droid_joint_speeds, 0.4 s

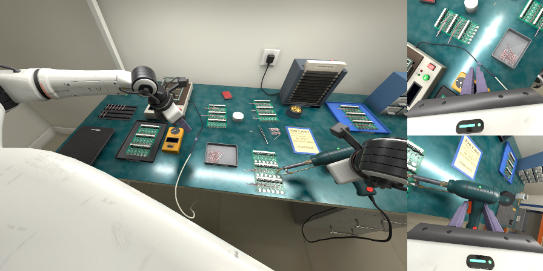R joints 108 41 -123 120 -128 80 -131, 524 -259 119, 56 -33 -76, 43 -68 60, 46. L joints 81 72 -92 117 -104 59 18, 474 282 78, 34 -20 -92, -49 -87 1, 7. Torso joints 305. Base. Head 27 50. Camera 139 35 520, 57 29 -76, 45 -89 0

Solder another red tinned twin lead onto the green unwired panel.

[0.00, 0.00, 0.00, 0.00, 0.00, 0.00, 0.00, 0.66, -0.13, 0.48, 0.07, -0.13, -0.01, -0.24, 0.03, 0.93, 0.000, 0.000, 0.000, 0.000, 0.00, 0.00]
